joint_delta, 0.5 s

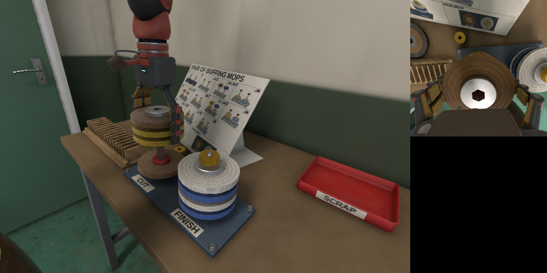R joints 14 -6 46 97 1 43 15, 482 -113 138, 0 1 -100, -50 -87 0, 123. Torso joints 247. Base. Camera 87 -328 344, 87 21 -44, 25 -97 4

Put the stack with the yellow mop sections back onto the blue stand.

R501533530495501440498491
